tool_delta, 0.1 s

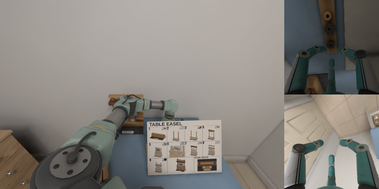R 607 297 -93, 47 87 11, -41 10 91, 51, tips 0 -33 146, 29 16 147, -29 17 146. L 177 631 520, 0 100 0, 39 0 -92, 38, tips 0 27 147, 23 -13 146, -23 -13 146. Base. Head 48 31. Camera 694, 0 51 86, 100 0 0

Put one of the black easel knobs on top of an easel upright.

R500500500500500500499t500500500i500500499m500501500 L504501510500500523501t500500500i500499500m500499500 B500500500 E499500
